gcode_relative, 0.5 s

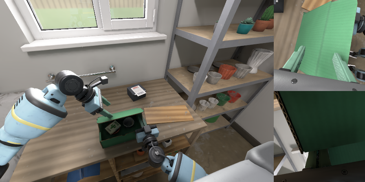R 530 -161 110, 100 0 4, 0 100 1, 2. L 529 0 238, 9 -47 -88, -100 -2 -9, 62. Base. Camera 163 -25 627, 74 -23 -63, -29 -96 0

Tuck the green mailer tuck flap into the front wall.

T1 G91 G1 X0.0 Y0.0 Z0.0 A0.0 B0.0 C0.0 S0.4
T2 G91 G1 X3.1 Y-0.3 Z-52.6 A0.0 B0.0 C0.3 S59.9
